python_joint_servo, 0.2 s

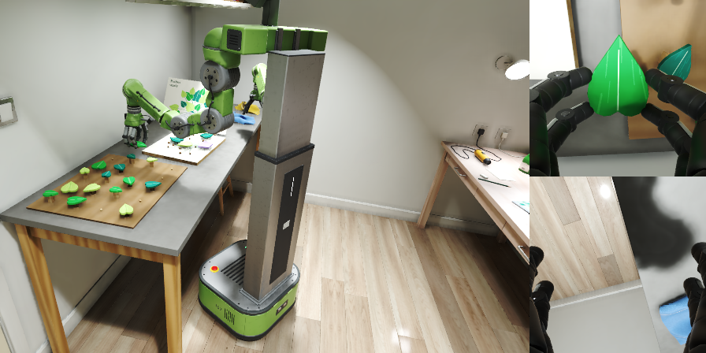R joints 35 -20 87 48 113 156 64, 410 -430 135, 0 0 -100, 97 24 0, 126, tips 18 -74 147, 18 74 147, -18 74 147, -18 -74 147. L joints 11 2 54 59 118 150 40, 533 289 85, 1 1 -100, -40 92 0, 45, tips 19 31 146, 18 -30 147, -18 -31 146, -18 31 146. Torso joints 691. Base. Camera -816 1071 714, 53 -72 -45, -77 -63 10
right.servo_j([0.619, -0.351, 1.527, 0.843, 1.979, 2.721, 1.119])
right.gripper.move(0.126)
right.move_thumb(0.018, -0.074, 0.147)
right.move_index(0.018, 0.074, 0.147)
right.move_middle(-0.018, 0.074, 0.147)
right.move_ring(-0.018, -0.074, 0.147)
left.servo_j([0.197, 0.031, 0.944, 1.021, 2.052, 2.623, 0.700])
left.gripper.move(0.045)
left.move_thumb(0.019, 0.031, 0.146)
left.move_index(0.018, -0.030, 0.147)
left.move_middle(-0.018, -0.031, 0.146)
left.move_ring(-0.018, 0.031, 0.146)
torso.move(0.691)
base.move(0.000, 0.000, 0.000)

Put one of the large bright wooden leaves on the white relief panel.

right.servo_j([0.620, -0.352, 1.527, 0.844, 1.980, 2.721, 1.119])
left.servo_j([0.125, -0.096, 1.052, 1.047, 2.023, 2.661, 0.567])
left.gripper.move(0.031)
left.move_thumb(0.019, 0.029, 0.145)
left.move_index(0.018, -0.027, 0.146)
left.move_middle(-0.018, -0.028, 0.146)
left.move_ring(-0.018, 0.028, 0.145)
